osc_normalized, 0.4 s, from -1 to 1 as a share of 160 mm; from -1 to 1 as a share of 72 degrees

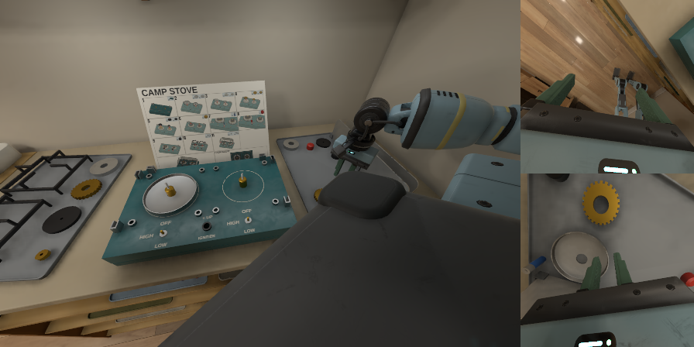R 282 -518 58, 0 2 -100, 99 12 1, 24. L 369 329 244, 0 0 -100, 0 -100 0, 110. Base. Head -41 46. Camera 155 -52 475, 53 -45 -72, -65 -76 0

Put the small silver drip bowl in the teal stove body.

[-0.004, -0.021, -0.065, -0.005, 0.004, -0.007, 0.56, 0.000, 0.000, 0.000, 0.000, 0.000, 0.000, -1.00, 0.000, 0.000, 0.000, 0.000, 0.000]
